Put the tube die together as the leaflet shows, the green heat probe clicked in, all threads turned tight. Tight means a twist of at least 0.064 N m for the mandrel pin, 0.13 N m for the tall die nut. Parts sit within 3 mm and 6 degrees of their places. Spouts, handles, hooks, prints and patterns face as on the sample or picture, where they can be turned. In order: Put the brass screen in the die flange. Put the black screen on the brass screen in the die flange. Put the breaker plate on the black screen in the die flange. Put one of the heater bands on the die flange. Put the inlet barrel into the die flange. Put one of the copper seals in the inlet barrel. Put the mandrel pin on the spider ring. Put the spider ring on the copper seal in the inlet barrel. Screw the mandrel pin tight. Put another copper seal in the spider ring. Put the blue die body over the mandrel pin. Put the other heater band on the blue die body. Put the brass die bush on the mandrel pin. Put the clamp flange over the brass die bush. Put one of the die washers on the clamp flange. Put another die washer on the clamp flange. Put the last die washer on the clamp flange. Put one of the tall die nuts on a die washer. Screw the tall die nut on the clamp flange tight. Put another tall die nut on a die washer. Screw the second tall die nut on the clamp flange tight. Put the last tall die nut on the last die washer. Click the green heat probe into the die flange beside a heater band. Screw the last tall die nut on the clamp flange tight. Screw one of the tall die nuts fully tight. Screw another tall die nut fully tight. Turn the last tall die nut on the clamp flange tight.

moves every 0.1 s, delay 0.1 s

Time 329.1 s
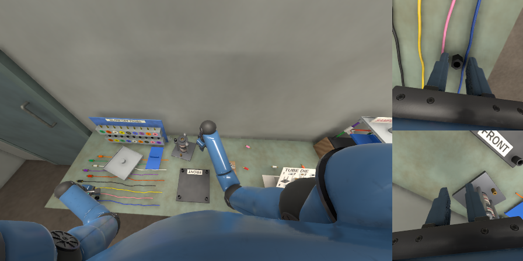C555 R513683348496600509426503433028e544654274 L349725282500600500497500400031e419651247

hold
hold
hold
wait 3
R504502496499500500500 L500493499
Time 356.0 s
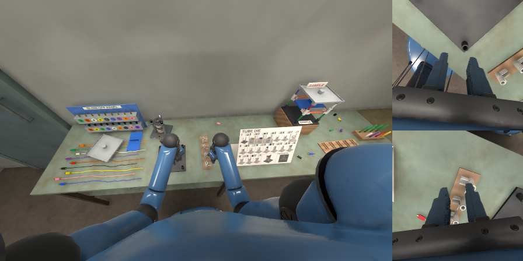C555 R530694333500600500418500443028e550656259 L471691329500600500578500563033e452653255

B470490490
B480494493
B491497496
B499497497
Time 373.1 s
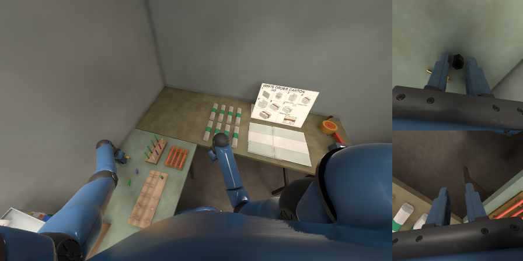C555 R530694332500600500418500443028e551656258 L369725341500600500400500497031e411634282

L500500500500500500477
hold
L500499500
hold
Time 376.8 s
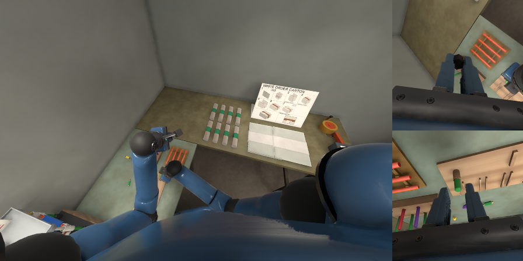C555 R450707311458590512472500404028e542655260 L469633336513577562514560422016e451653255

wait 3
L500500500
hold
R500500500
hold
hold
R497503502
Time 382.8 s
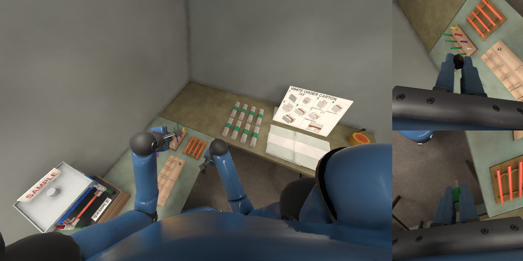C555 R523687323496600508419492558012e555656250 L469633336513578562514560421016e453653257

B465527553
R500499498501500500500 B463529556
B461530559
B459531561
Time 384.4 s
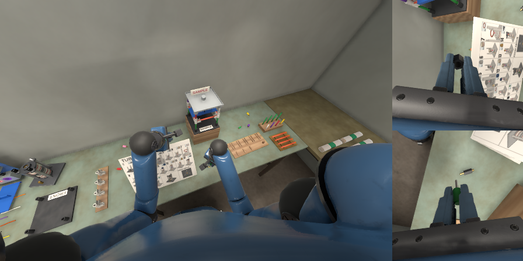C555 R523686324496600509419492558012e556656251 L469633336514577562514560421016e454653259

B462529558
R501500500 B464528555
B466526551
B469525547
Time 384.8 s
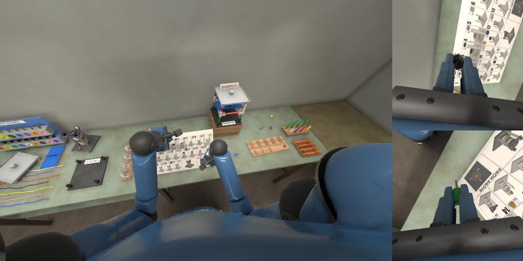C555 R523686324497600509419492558012e556656251 L469633336514577562514560422016e454653258

B471523544
B474521540
B477519535
B481516530
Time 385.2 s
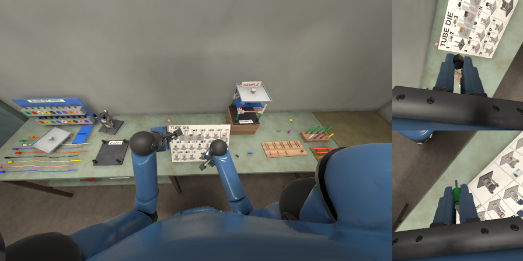C555 R523686324497600509419492558012e556656251 L469633336514577562514560422016e453653258

B484514526
B487511521
B490508515
B493505510
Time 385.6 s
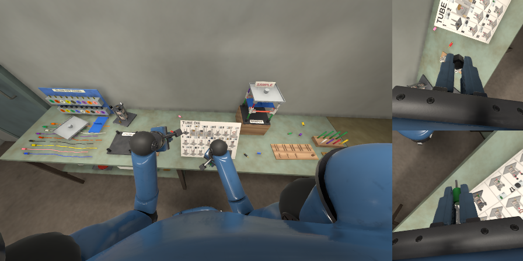C555 R523686324497600509419492558012e555656250 L469633336514577562514560422016e452653256

B496503505
B500504502
B503510500
B505519500
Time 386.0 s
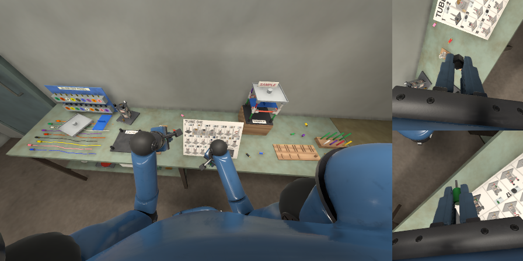C555 R523686324496600509419492558012e554656250 L469633336513577562514560422016e451653256

B507528500
B509537500
B511545500
B513551500
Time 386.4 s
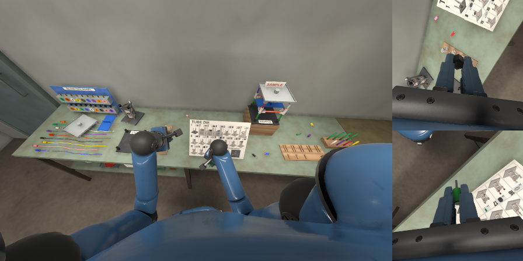C555 R523686323496600509419492558012e556656249 L469633336513577562514560421016e453653255

B514556500
B515560500
B516562501
B517564501
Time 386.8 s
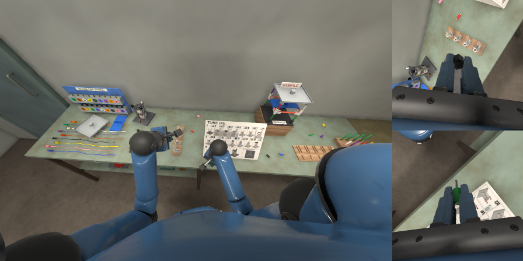C555 R523686323496600509419492558012e557656249 L469633336513577562514560421016e455653255

B516565500
B516565500
B516562500
B515558500
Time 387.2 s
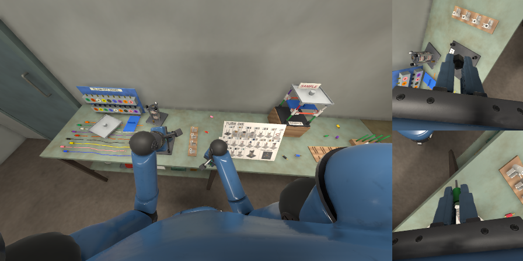C555 R523686324496600509419492558012e558656249 L469633336514577562514560421016e456653255

B513552500
B512547500
B510540500
B508532500
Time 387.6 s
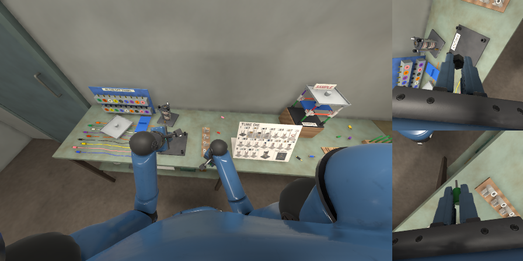C555 R523686323497600509419492558012e557656249 L469633336514577562514560421016e454653255

B506523501
B504515500
hold
B502501500
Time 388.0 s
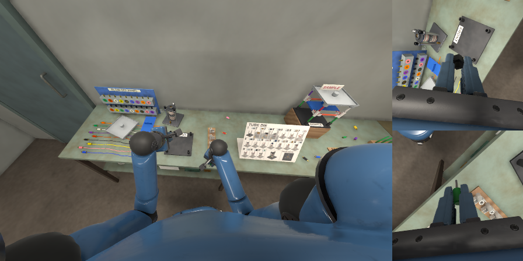C555 R524686324497600509419492558012e556656250 L469633336514577562514560421016e453653255

B506500501
B511502500
B515504500
B519505500
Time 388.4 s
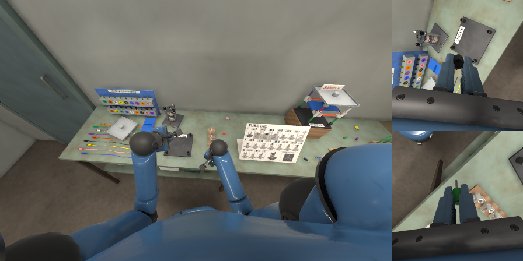C555 R522686324496600509419492558012e553656250 L469633336513577562514561422016e450653255

B523505500
B527505500
B530506500
B532506500
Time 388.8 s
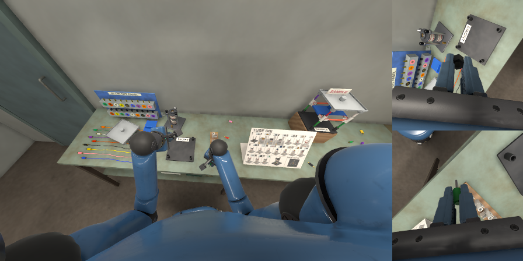C555 R523686324496600509419492558012e555656248 L469633336514577562514560422016e452653254

B534506500
B536507500
B538508500
B539508500
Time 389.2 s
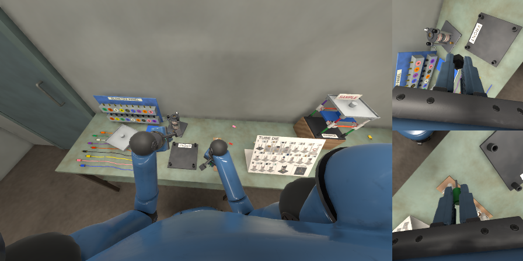C555 R523686324496600509419492558012e555656248 L469633336513577562514560422016e452653253

B539508500
B539508500
B539507500
B539507500
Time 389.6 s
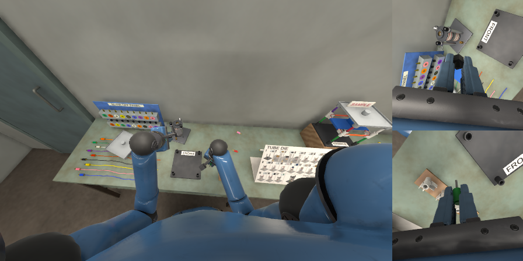C555 R523686323496600509419492558012e555656247 L469633336513577562514560421016e452653253

B537507500
B535507500
B533506500
B530506500
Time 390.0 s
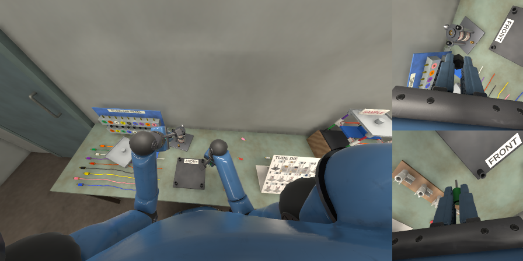C555 R523686323496600508419492558012e555656247 L469633336513577562514560421016e452653253

B527505500
B524505500
B520504500
B516503500
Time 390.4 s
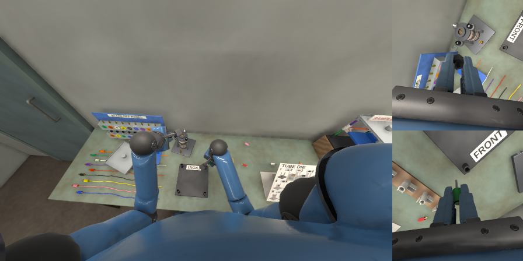C555 R523686323496600508419492558012e554656248 L469633336513577562514560421016e452653254

B512502500
B508502500
hold
hold
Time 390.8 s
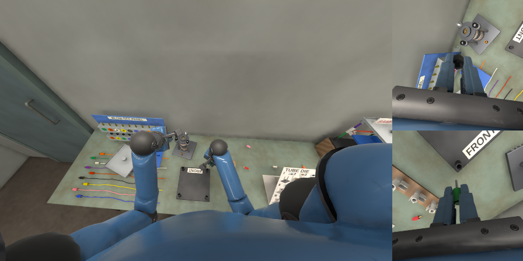C555 R523687323496600508419492558012e554656249 L469633336513578562514560421016e452653254

hold
hold
hold
hold
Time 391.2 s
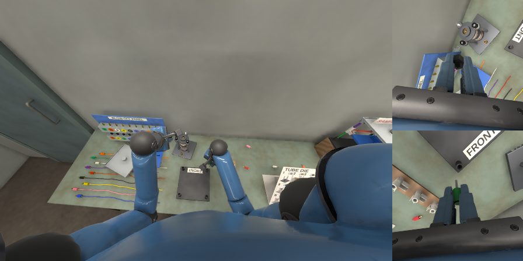C555 R523686324496600509419492558012e554656250 L469633336513577562514560422016e451653256

L501504505498498499500
L502509509496496498500
L505516516492492496500
L507522523488487494500
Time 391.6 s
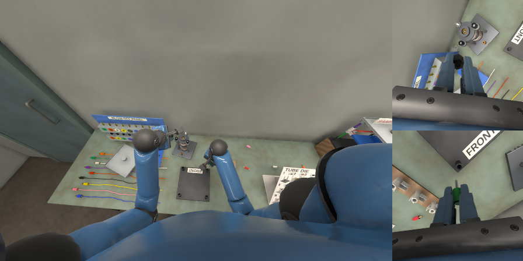C555 R523686324496600509419492558012e554656249 L470636339513580559519556420016e452653256

L509527529486484493500
L510531533484483493500
L509531533484481494500
L509531533484480495500
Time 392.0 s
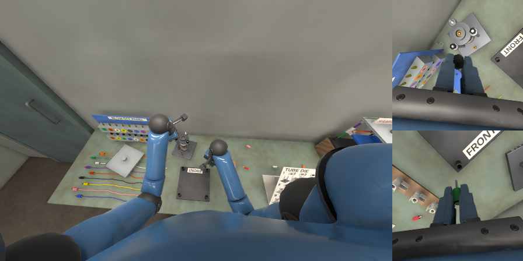C555 R523686323496600509419492558012e554656249 L473649352509591542544534417016e454649267

L510531533485480496500
L510530532486479497500
L510529532486478498500
L510528531486479499500
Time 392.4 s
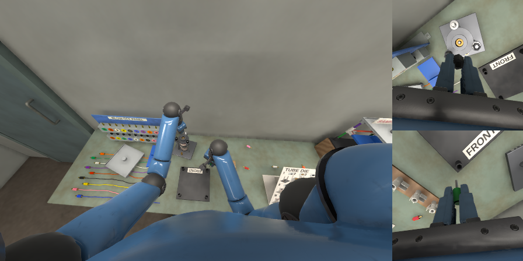C555 R523686324496600509419492558012e554656250 L477663366504598521570512430016e458641282

L509526529488481500500
L508523526490482500500
L506517519493486500500
L504511512495490501500
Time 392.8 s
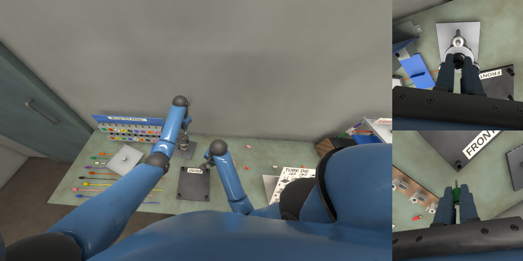C555 R523686323496600509419492558012e554656249 L481674378501600503588501452016e462627298

L502505506
L499502496495500501500
hold
hold
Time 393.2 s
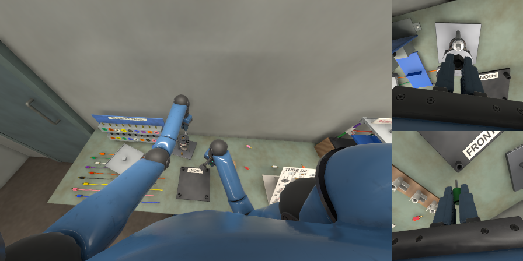C555 R523686324496600509419492558012e554656250 L481675380500600502589500455016e463623302

hold
hold
L500500497500505500500
L500501496500511500500
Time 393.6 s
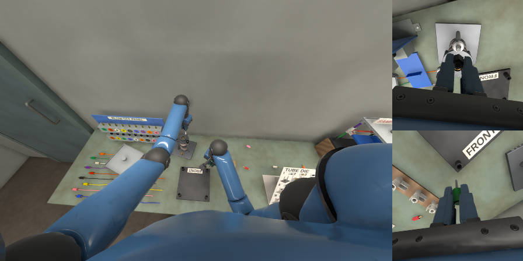C555 R523686323496600509419492558012e554656249 L481675380500600502589501454016e463623301

L500503496500515500500
L500502499500517500500
L500501501499518500500
L501499503499519500500
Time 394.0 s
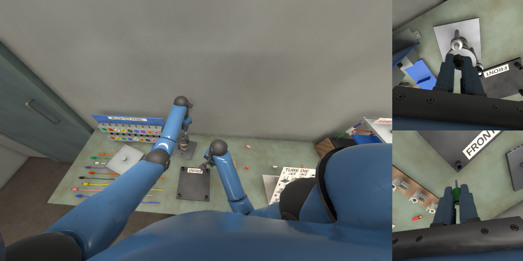C555 R523686324496600509419492558012e554656249 L481676379500600501576500435016e463624300

L501499504500519500500
L500499504500518500500
L500500502500515500500
L501499502500512500500
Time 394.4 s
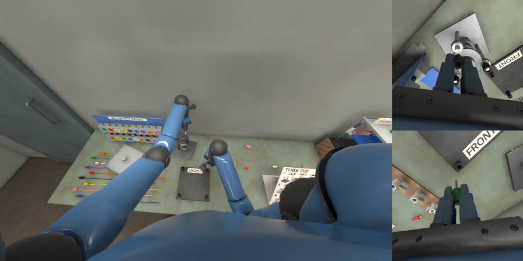C555 R523686323496600509419492558012e554656249 L481676380501600500555500416016e463622302

L500500501500507501500
L500499501
L500499500500500500500
hold
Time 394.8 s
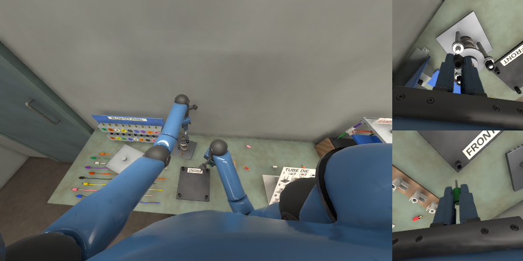C555 R523686323496600509419492558012e554656249 L482676381500600500547500412016e463621303

hold
hold
L500500499
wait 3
L500505499500499500500
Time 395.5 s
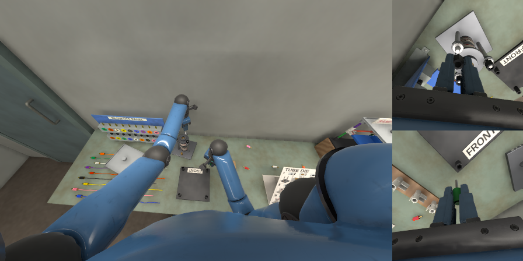C555 R523686323496600509419492558012e554656249 L482676380500600500547500412016e463621303

L500511499500497500500
L500515500
L500516500
L500514500
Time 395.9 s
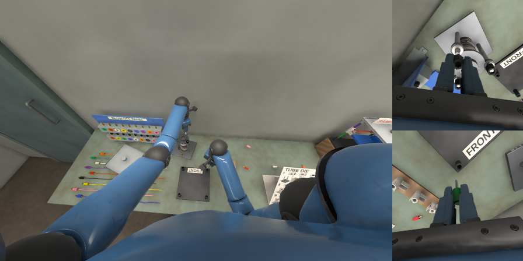C555 R523686324496600509419492558012e554656249 L482680380500600500550500413016e463621303

L500510500
L500504500
hold
hold
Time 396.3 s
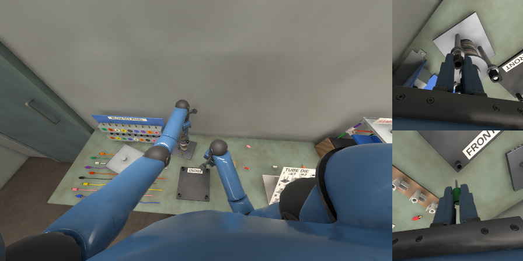C555 R523686323496600509419492558012e554656249 L482685380500600500550500413016e463621303

L500503499
L501507500500504500500
L501505500500523500500
L501502499500544500500
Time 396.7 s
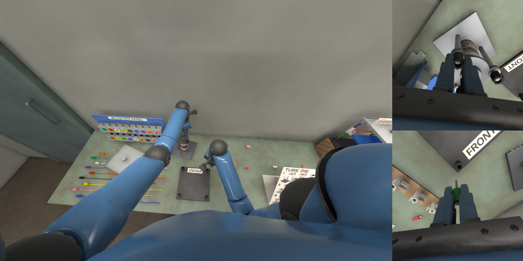C555 R523686324496600509419492558012e554656249 L482687381500600500543500410016e463621303

L501502499500554500500
L501502498500556500500
L501502498500556500500
L501502498499556500500
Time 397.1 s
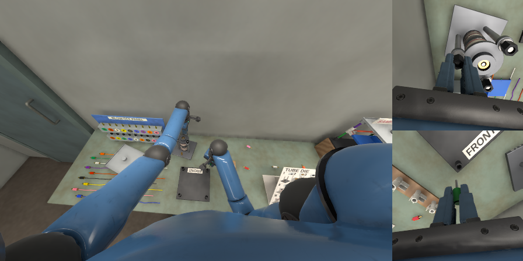C555 R523686323496600509419492558012e554656249 L482687381500600501466501406016e463620303

L501502497499556500500
L501502497499556500500
L500502496499556500500
L500502496499557500500
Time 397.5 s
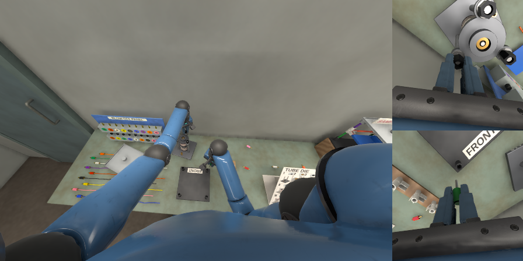C555 R523686323496600509419492558012e554656249 L482687381500600500407500463016e463620303

L500502496499556501500
L499502496499556501500
L499501496499556500500
L499501496499556501500
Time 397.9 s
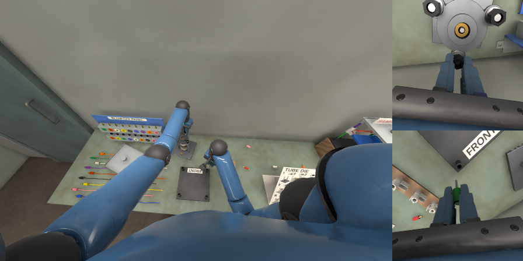C555 R523686323496600509419492558012e554656249 L482687381500600500411500545016e463620303

L498501496500556501500
L498501497500557500500
L497501497499557501500
L497501497500556501500
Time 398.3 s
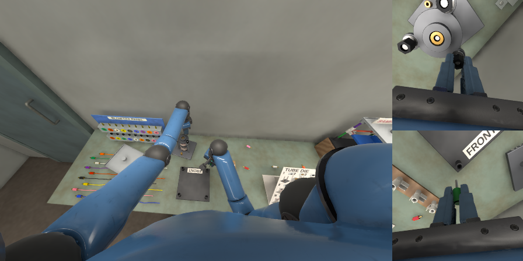C555 R523686323496600509419492558012e554656249 L482687381501600500475500597016e463620303

L497501498500555501500
L497501498500556501500
L497501499500556501500
L497501499500552501500
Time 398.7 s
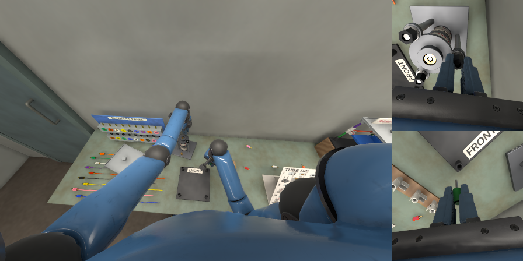C555 R523686324496600509419492558012e554656249 L482687381501600500556500583016e463621303

L497501499500532501500
L497501500500512501500
hold
hold
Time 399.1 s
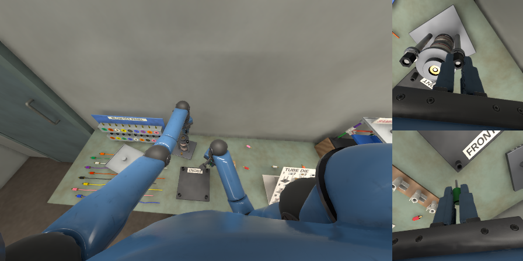C555 R523686324496600509419492558012e554656250 L482687381500600500584500555016e463620303

L498501500500500501510
hold
hold
hold
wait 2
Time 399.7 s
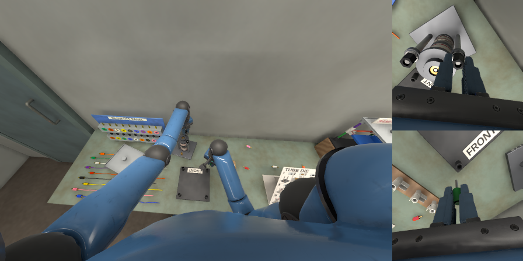C555 R523686324496600509419492558012e554656250 L482687381500600500584500555027e463620303

L500500500500496500500
L500499499500476500500
L500497499500456500500
L500498500500447500500
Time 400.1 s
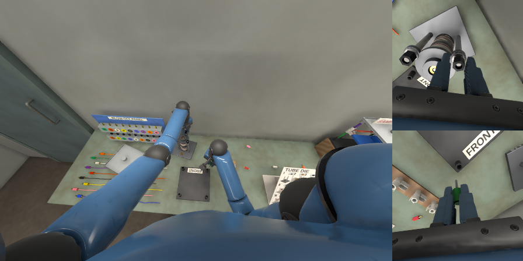C555 R523686323496600509419492558012e554656249 L482687380500600500574500567026e463620303

L500499500500445500500
L500500500500445500500
L500500500500445500500
L500500500500445500500
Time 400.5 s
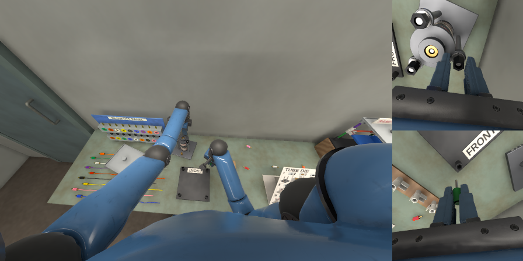C555 R523686324496600509419492558012e554656249 L482687380500600500501500600026e463620303

L500499500500445500500
L500499499500445500500
L500500499500445500500
L500500500500445500500
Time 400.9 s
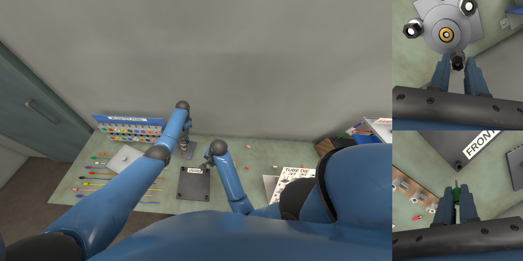C555 R523686324496600509419492558012e554656249 L482686380500600500427500568026e463621303

L500499500500445500500
L500500500500445500500
L500500500500445500500
L500499500500445500500
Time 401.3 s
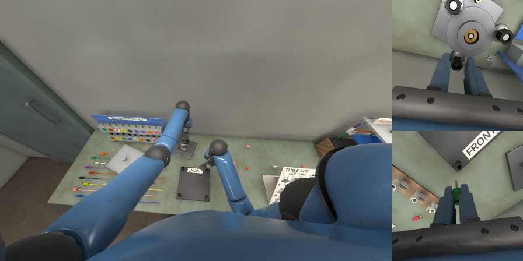C555 R523686323496600509419492558012e554656249 L482687380500600500400500491026e463621303

L500500499500445500500
L500500499500445500500
L500500500500445500500
L500499500500445500500
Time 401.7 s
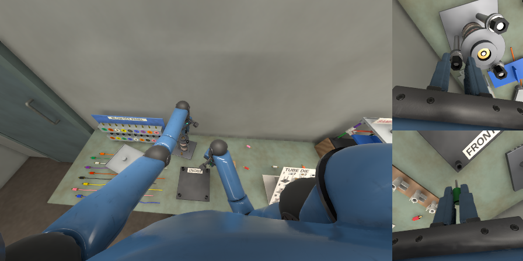C555 R523686324496600509419492558012e554656249 L482687380500600500440500420026e463621303

L500499500500449500481
L500500500500469500500
L500500500501489500500
hold
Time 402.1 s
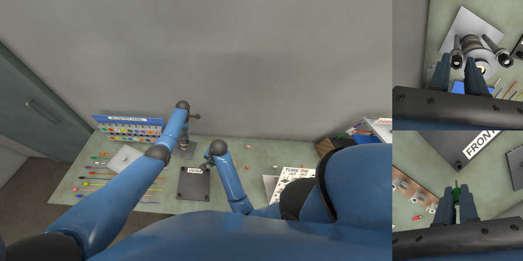C555 R523686323496600509419492558012e554656249 L482687380500600500504500400026e463620303

L500500499500500500500
L500500498
L500500498499504500500
L500500498499524500500
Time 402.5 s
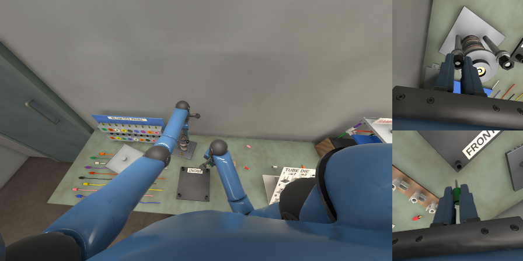C555 R523686323496600509419492558012e554656249 L482687381500600501506501400016e463621303

L500500498499544500500
L500500498499553500500
L500500498499556500500
L500500498499556500500
